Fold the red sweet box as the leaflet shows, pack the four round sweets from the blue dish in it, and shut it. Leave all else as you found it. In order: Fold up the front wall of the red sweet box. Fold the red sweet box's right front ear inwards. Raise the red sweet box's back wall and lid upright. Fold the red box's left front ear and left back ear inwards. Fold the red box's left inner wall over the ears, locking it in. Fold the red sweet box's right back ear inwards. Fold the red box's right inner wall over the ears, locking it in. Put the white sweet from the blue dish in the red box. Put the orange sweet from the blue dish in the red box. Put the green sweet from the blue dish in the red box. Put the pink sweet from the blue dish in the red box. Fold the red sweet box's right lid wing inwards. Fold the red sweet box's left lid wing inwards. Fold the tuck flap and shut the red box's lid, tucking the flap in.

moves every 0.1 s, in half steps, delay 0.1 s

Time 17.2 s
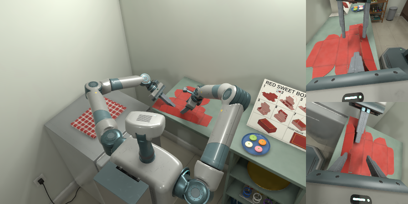C544 R525816560466585540549480585077e575712467 L509823568569561461450502414000e389764557

R497430440
R510454406502500498492
R532488390
R549508388502500498500
R567522400505500497500
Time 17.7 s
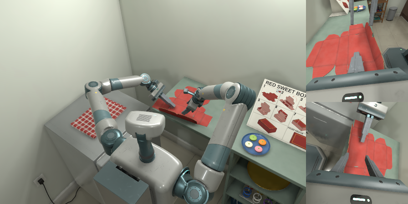C544 R527807546467584542550478584067e576700457 L509823568569561461450502414000e389764557

R576532412507500495500 L497548495
R572550440
R562562470
R549556509
R540540541
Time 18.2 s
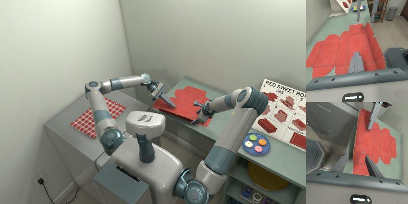C544 R540815532468583545549474583067e584697448 L509823568569561461450502414000e389764557

R525518563e514544530
R507506571
R480496571
R463490568
R464480554
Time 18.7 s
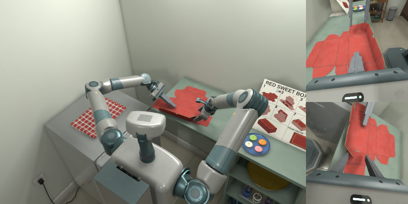C544 R543818544468584545549474583067e587706453 L509823568569561461450502414000e389764557

R481472541500502502516
R508470549497508512500
R529472566495514523519
R545476585491520533500
R553478595490522537515
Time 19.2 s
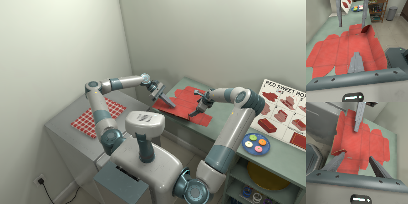C544 R541813554465582544554479581100e586709457 L509823568569561461450502414000e389764557

R553488595492524537500e542604525
R551500595494526538513e528604531
R550522591496530536500
R547542586499530533500
R533548563501524523500
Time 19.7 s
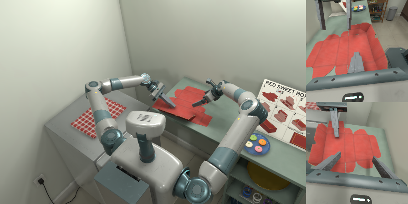C544 R551812573453575547570499571128e595729462 L509823568569561461450502414000e389764557

R521544537
hold
R503514505
hold
R500504500
